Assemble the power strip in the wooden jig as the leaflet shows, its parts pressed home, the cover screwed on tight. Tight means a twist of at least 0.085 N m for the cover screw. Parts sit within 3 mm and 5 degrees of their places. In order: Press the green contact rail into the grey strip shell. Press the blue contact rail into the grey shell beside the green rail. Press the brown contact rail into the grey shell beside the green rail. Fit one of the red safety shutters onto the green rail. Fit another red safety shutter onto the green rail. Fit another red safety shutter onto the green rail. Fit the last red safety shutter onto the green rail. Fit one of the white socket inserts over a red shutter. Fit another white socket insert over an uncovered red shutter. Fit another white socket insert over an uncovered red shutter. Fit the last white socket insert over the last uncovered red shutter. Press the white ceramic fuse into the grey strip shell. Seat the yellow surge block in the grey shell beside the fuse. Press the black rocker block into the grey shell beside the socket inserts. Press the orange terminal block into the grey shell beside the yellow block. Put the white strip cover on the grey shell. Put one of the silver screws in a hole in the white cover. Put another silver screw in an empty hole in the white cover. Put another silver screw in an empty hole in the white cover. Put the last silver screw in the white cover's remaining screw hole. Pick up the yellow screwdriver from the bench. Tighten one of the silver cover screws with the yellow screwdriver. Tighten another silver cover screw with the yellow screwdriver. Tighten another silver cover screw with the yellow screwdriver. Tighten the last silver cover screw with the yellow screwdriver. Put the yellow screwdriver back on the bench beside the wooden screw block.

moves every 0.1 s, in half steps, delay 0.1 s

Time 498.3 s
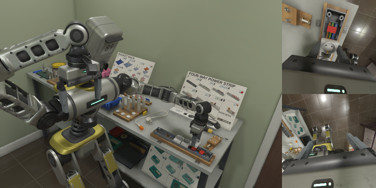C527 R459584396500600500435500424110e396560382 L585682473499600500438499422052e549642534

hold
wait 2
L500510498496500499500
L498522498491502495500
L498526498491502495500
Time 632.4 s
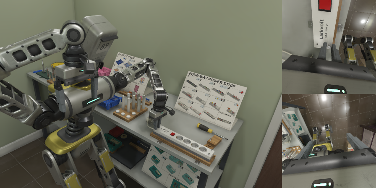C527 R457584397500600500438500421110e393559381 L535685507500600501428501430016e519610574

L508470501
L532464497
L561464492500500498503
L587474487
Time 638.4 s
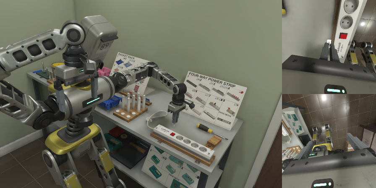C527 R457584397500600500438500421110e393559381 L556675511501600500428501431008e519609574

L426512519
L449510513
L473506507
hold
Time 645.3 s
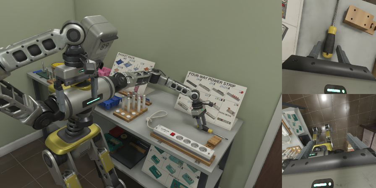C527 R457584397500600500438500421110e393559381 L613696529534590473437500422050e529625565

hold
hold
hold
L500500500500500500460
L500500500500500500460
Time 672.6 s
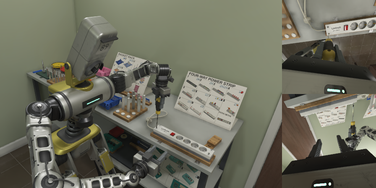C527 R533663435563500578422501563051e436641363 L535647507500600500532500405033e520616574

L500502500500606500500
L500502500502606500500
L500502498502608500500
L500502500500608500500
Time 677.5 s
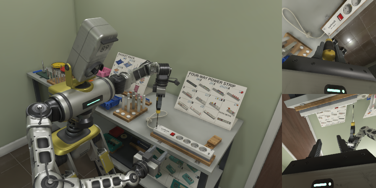C527 R533663435563500578422501563051e436642363 L536646507500600500509500400033e520615573

L498500502500396500500
L498500502500402500500
L500506500500438498500
L500512500500478498500e498504502
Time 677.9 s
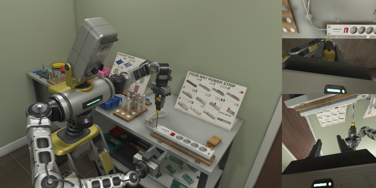C527 R533663435563500578422501563051e436642363 L535646508500600500573501431033e520615574

L500508500500496500500
hold
hold
hold
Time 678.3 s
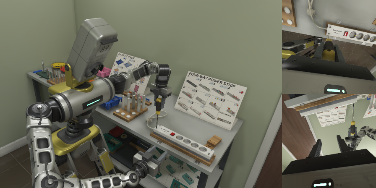C527 R533663435563500578422501563051e436642362 L535648507500600500576500435033e519615574

L500502500500546500500
L500502500500590500500
L500502500500606500500
L500502500500606500500
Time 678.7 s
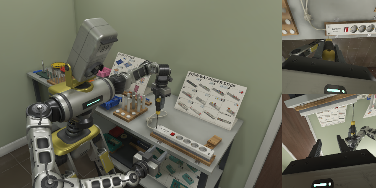C527 R533663435563500578422501563051e436642362 L535648507500600500542500409033e519615574

L500502500500606500500
L500502500502606500500
L500502498502608500500
L500502500502608500500
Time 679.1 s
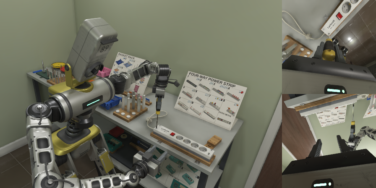C527 R533663435563500578422501563051e436642362 L535648507500600500464500407033e520615574

L500502500500606500500
L500502500500606500500
L500502500500608500500
L500502500500608500500
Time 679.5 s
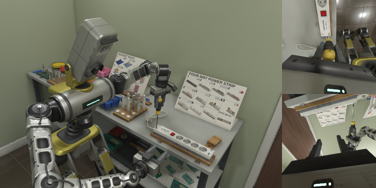C527 R533663435563500578422501563051e436642362 L535648507500600500408500462033e520615574

L500502500500606500500
L500502500500606500500
L500502500500606500500
L498502500500608498500
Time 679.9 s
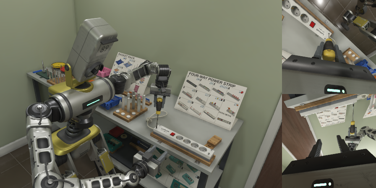C527 R533663435563500578422501563051e436642362 L535648507499600500408500540033e520615574

L498502500500608498500
Re500500502 L500502500500606500500e502506500
L500502500500606500500
L500502502500608500500
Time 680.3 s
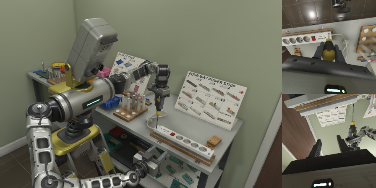C527 R533663435563500578422501563051e436642363 L535648507500600500466500594033e520616574

L500502502500608500500
L500502502500606500500
L500502502500606500500
L500502502500600500500
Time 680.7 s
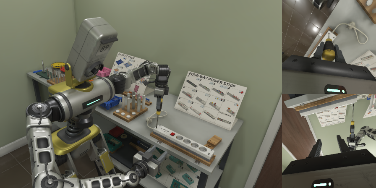C527 R533663435563500578422501563051e436642363 L535648507500600500544500590033e519616574

L500502500500562500500
L500502500500522500500
hold
hold
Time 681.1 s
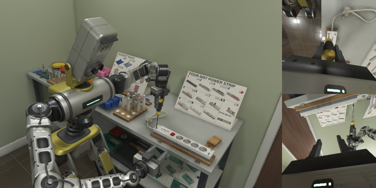C527 R533663435563500578422501563051e436642363 L535648508500600500574500567033e519616574

hold
L500494500500494500500
L500490500500482500500
L500490500500446500500
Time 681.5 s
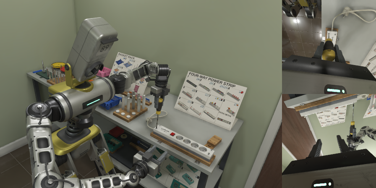C527 R533663435563500578422501563051e436642363 L535647508500600500570500571033e519616574

L500496498500412500500
L500500498500396500500
L500500498500394500500
L500498500500394500500
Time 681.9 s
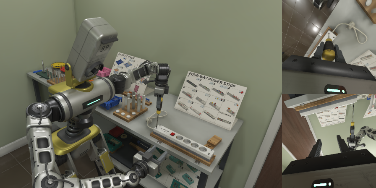C527 R533663435563500578422501563051e436642363 L535647507500600500506500600033e520615574

L500498500500396500500
L502500500500396500500
L502500498500394500500
L502500498500394500500e506504499
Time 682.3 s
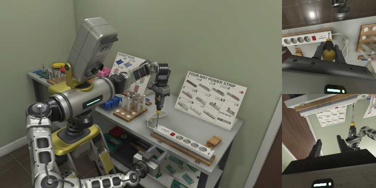C527 R533663435563500578422501563051e436642363 L535647507500600500433500574033e520615574

L500500500500394500500
L500500500500394500500
L500500500500394500500
L502498500500394500500
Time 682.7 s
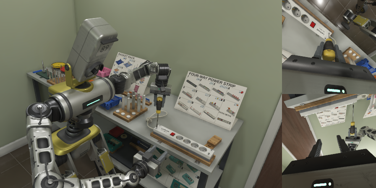C527 R533663435563500578422501563051e436642363 L535647507500600500400500504033e520615573

L502498500500394500500
L500500500500394500500
L500500502500396500500
L500500502500396500500
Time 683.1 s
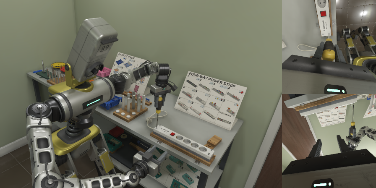C527 R533663435563500578422501563051e436642363 L535647507500600501427500431033e520615573

L502500500498394500500
L500500500498394500500e502504502
L500500502500394500500
L500498502500394500500
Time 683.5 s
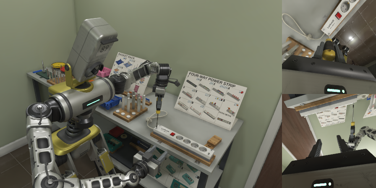C527 R533663435563500578422501563051e436642362 L536647507500600500498500400033e520616574

L500500502500394500500
L498500500500394500500
L498500500500402500500
L500506500500440500500
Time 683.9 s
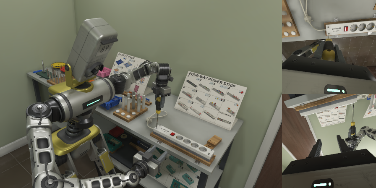C527 R533663435563500578422501563051e436642362 L535647508500600500569500428033e520615574

L500512500500478500500
hold
hold
hold
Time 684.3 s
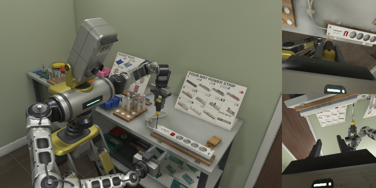C527 R533663435563500578422501563051e436642362 L535648508500600500576500435033e519615574

L500502500500546500500
L502502500500590500500
L502502500502606500500
L502502500502606500500
